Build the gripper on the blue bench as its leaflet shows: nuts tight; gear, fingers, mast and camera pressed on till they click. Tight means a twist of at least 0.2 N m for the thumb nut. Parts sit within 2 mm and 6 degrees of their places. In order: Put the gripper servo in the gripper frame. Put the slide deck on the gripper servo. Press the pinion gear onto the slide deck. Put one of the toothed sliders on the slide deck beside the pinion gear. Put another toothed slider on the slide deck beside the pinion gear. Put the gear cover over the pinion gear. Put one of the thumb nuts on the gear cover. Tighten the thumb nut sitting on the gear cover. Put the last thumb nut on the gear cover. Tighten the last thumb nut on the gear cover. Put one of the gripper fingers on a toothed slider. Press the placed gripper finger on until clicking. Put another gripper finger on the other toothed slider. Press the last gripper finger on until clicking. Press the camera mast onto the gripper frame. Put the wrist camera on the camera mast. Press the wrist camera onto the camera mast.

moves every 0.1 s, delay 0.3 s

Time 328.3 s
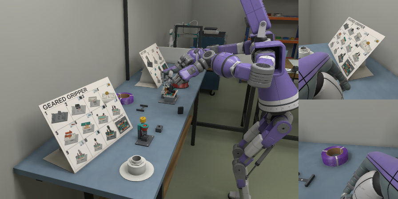C523 R527640639478581446406497535000t516539625i516555625m507545562r490543555e619598705 L534609564444571543561500579016t514475624i515431625m506456574r490460566e620581502

hold
hold
hold
R500502500
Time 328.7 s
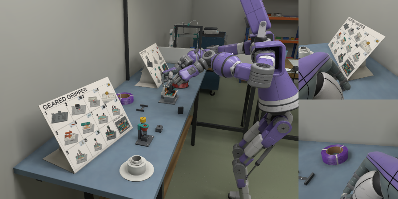C523 R527642639478581445406497534000t516539625i516555625m507545562r490543555e619599705 L534609564444571543561500579016t514475624i515431625m506456574r490460566e620581502

R500504500
R500507500
R500510500
R500511500
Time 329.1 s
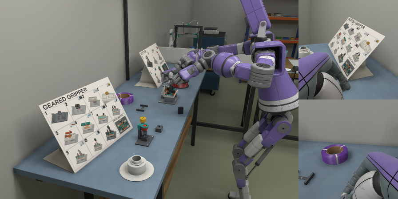C523 R527642639478581445406497534000t516539625i516555625m507545562r490543555e619600705 L534609564444571543561500579016t514475624i515431625m506456574r490460566e620581502

R500512500
hold
R500511500t499512495i502490496
hold
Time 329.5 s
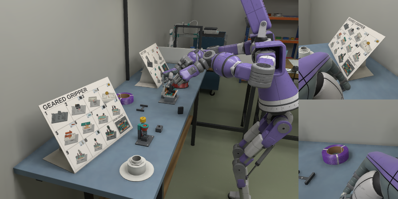C523 R527642639477580445406496534000t517539625i516554625m507545562r490543555e619600705 L534609564444571543561500579016t514475624i515431625m506456574r490460566e620581502

hold
R500508500
R500505500
R500501499
R500497499
R500495499
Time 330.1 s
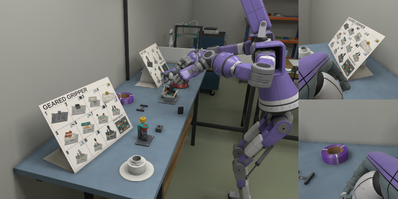C523 R527643639477580445406496534000t517539624i517555625m507545562r490543555e619600705 L534609564444571543561500579016t514475624i515431625m506456574r490460566e620581502

R500494500
R500494500t502511497
hold
hold
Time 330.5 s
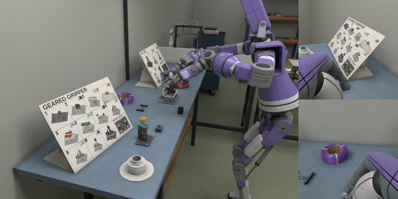C523 R526642639478581446406497534000t516539624i517555625m507545562r490543555e619600705 L534610564444571543561500579016t514475624i515431625m506456574r490460566e620581502

hold
R500497500t502509497i501492497
R500498500t501503499i500497499
R501500501t501500500i500501500
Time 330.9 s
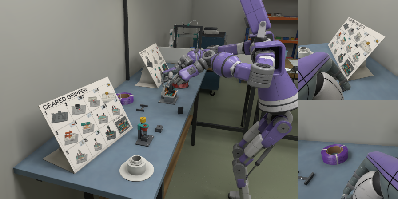C523 R526641639478581446406497534000t515539625i517555625m507545562r490543555e619599705 L534609564444571543561500579016t514475624i515431625m506456574r490460566e620581502

Rt500499500i500502500
Rt500498500i500503500
R500501501t500497500i500503500
R501496502t500494500i499506500m500500502r500499502
R502490504t500489500i499511500r500499505
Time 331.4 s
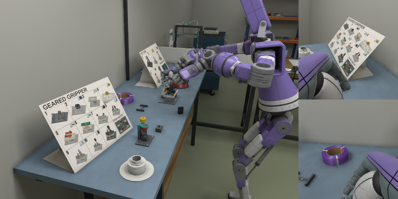C523 R526641639478581445406497534000t515538625i516556625m507545562r490543555e619599705 L534609564444571543561500579016t514475624i515431625m506456574r490460566e620581502

R504482506t500485499i499515500m500499505r500497506
R506476504500499499500t500485499i499514500m499498508r500498506e502482509
R509473493500495499500t500490500m499499508r500499505
R513474479500492499500
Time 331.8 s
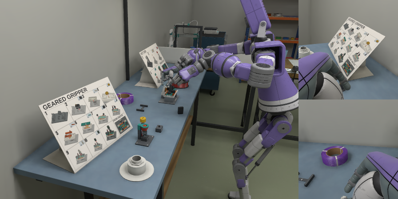C523 R527639640478581446406497534009t515531625i516563625m507545564r490542558e619598706 L534609564444571543561500579016t514475624i515431625m506456574r490460566e620581502

R515478467500490499500m500500503r500500502
R515482461499489498500
R513487466499490498500
R509491479500494499500
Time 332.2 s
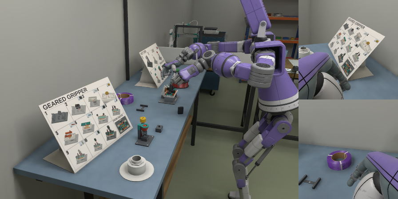C523 R531628637482581444404498528029t515516624i515577625m506544573r490540565e619591708 L534609564444571543561500579016t514475624i515431625m506456574r490460566e620581502

R505495489500497500500
R501499497
hold
hold
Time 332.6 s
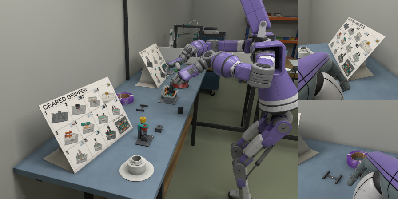C523 R537622624491581442401500515030t515516624i515578625m506543574r490540566e616588704 L534610564444571543561500579016t514475624i515431625m506456574r490460566e620581502

B500500501
B500498509
B499494524
B499489542
B499485556
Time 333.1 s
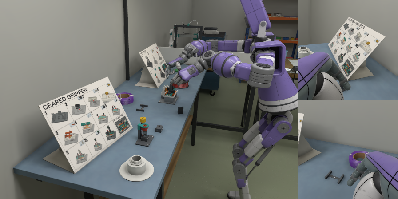C523 R537621623491581442401500514030t515516624i515578625m506543574r490540566e616588704 L534609564444571543561500579016t514475624i515431625m506456574r490460566e620581502

B499483563
B499482567
B499483565
B499486557
